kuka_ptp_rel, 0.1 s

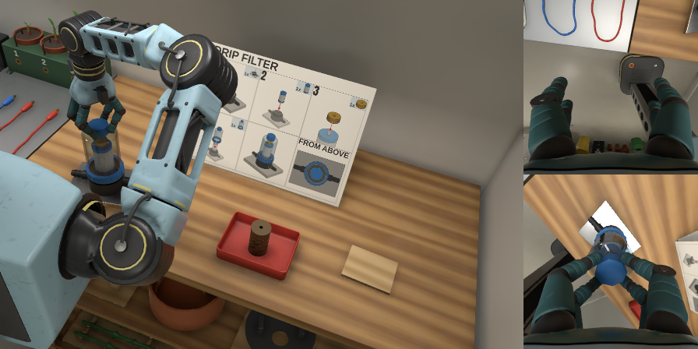R joints 124 8 -115 87 125 -75 103, 445 19 192, 0 0 -100, 81 -58 0, 21, tips 19 -18 130, 19 19 130, -19 18 130, -19 -18 130. L joints 39 114 -17 137 -60 92 -53, 288 330 233, 0 0 -100, 0 -100 0, 112, tips 19 66 131, 19 -66 131, -19 -66 131, -19 66 131. Torso joints 624. Base. Camera -304 -441 896, 71 9 -69, 23 -97 11

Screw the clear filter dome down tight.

R: PTP_REL {A1 1.09, A2 -0.96, A3 -1.33, A4 -0.41, A5 1.63, A6 0.39, A7 7.24}
R: GRIP(7.4)
R: SET_thumb({thumb_x 0.0, thumb_y -9.0, thumb_z 4.0})
R: SET_index({index_x 0.0, index_y 14.0, index_z 7.0})
R: SET_middle({middle_x 0.0, middle_y 15.0, middle_z 8.0})
R: SET_ring({ring_x 0.0, ring_y -14.0, ring_z 7.0})
L: PTP_REL {A1 -0.01, A2 -0.02, A3 0.09, A4 -0.05, A5 0.05, A6 0.07, A7 0.00}
